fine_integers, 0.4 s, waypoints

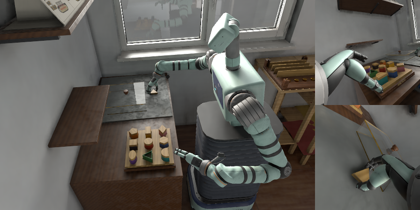R 446 -462 29, 0 0 -100, 83 55 0, 48, tips 13 9 105, 20 69 105, 5 69 105. L 309 248 163, 27 -74 -62, -84 14 -53, 81, tips 13 10 103, 18 -89 104, 3 -90 105. Base. Camera 424 899 1005, 0 -78 -63, -100 5 -6
44595,-46178,2909,14813,27660,-33,4784,1293,861,10452,1968,6889,10542,550,6922,10491,30868,24769,16338,14754,-22009,12523,8060,1277,1032,10332,1777,-8903,10426,344,-8953,10525,0,0,0

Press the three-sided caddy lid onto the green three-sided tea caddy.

44590,-46127,2867,14819,27657,-29,2299,1376,2538,10174,1978,5977,10498,538,6041,10333,30853,24784,16336,14757,-21999,12516,8060,1277,1032,10332,1779,-8900,10427,346,-8949,10526,0,-1,-4
